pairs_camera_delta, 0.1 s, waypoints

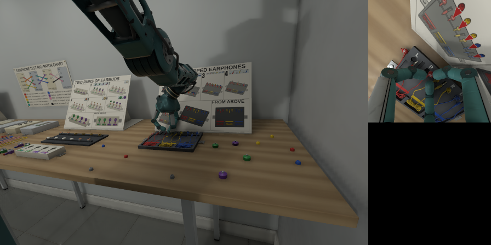R -68 38 695, -4 94 34, 99 7 -9, 16, tips 0 -16 136, 14 8 137, -14 8 136. Base. Camera 255, -10 -95 -30

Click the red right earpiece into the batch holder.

position x=+0 y=-8 z=-5 rotation rx=-0.7 ry=+2.4 rz=-0.7 grip=-4 thumb thumb_x=+0 thumb_y=+3 thumb_z=+0 index index_x=-3 index_y=-2 index_z=+0 middle middle_x=+3 middle_y=-2 middle_z=+0 | base forward=+0 left=+0 turn_left=+0.0
